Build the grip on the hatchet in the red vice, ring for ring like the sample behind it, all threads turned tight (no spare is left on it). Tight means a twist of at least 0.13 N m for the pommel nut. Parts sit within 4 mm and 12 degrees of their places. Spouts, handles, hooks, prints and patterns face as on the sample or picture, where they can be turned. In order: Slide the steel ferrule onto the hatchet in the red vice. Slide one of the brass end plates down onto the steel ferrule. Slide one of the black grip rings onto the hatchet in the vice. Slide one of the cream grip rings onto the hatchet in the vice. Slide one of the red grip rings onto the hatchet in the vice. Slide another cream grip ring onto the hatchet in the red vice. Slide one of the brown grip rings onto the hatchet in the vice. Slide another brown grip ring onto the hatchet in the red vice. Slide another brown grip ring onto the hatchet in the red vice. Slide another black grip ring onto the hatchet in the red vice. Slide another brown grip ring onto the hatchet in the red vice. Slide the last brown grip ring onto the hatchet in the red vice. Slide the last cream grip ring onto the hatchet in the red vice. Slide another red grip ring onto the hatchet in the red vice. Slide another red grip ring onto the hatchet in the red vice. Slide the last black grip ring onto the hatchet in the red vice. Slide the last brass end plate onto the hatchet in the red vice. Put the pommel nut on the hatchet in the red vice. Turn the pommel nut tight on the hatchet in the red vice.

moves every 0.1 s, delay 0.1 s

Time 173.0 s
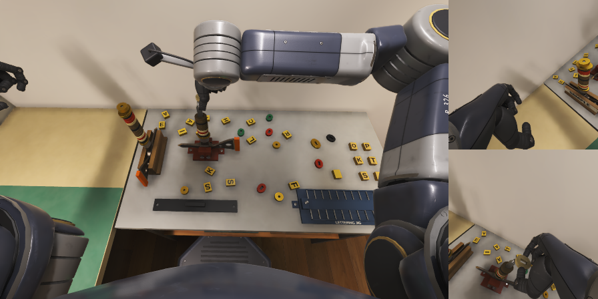C560 R489592338483599501505500600013t517527606i517565609m507545563r490543556l478542550e575543312 L380583330509600498480500402026t516481607i516425608m506456574r490460566l479461559e379581247 E501560

hold
hold
R496501500
R492503501
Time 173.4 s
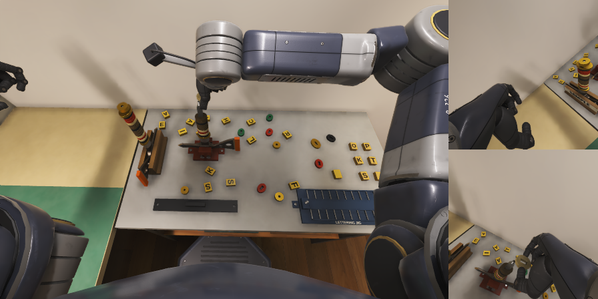C560 R489593339483599501505500600012t517527607i517565609m507545563r490543556l478542550e576544312 L380584330509600499480500402026t516481607i516425608m506456574r490460566l479461559e379581247 E501560

R492504500500499500500
R494504500
R497503499
R500504499
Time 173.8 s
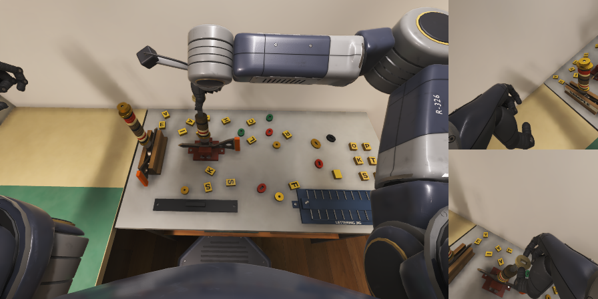C560 R486594339483599501504500600012t517528607i517565609m507545563r490543556l478542550e573545313 L380584330509600498480500402026t516481607i516425608m506456574r490460566l479461559e379581247 E501560

R501506499
R501508499
R501509499
R501510499500500501500
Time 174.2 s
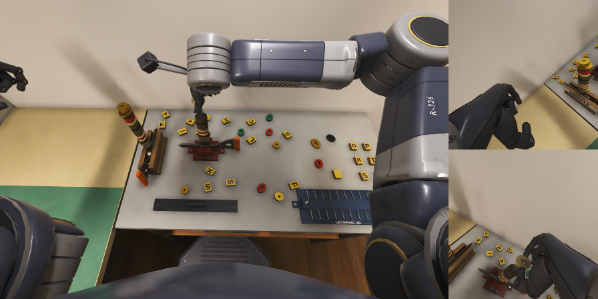C560 R485597340483599501505500600012t517527607i517565609m507545563r490543556l478542550e572546314 L380584330509600499480500402026t516481607i516425608m506456574r490460566l479461559e379581247 E501560

R501513499500500503500
R502517499500500504500e507509499
R503521499500500506500
R502522500501500507500
